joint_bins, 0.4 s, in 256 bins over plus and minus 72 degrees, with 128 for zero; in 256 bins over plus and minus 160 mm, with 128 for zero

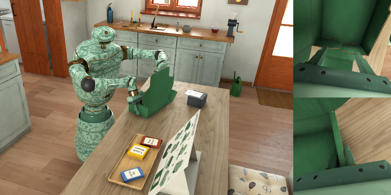R joints 110 31 -102 108 94 -94 108, 577 -120 23, 42 -6 -91, 1 -100 7, 17. L joints 108 27 -84 88 134 -121 11, 566 125 86, -1 1 -100, -100 2 1, 80. Torso joints 187. Base. Camera 1443 -1240 893, -52 71 -47, 80 60 4

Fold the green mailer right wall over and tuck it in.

130 130 131 130 132 128 127 37 128 128 128 129 128 128 128 188 129 128 128 128
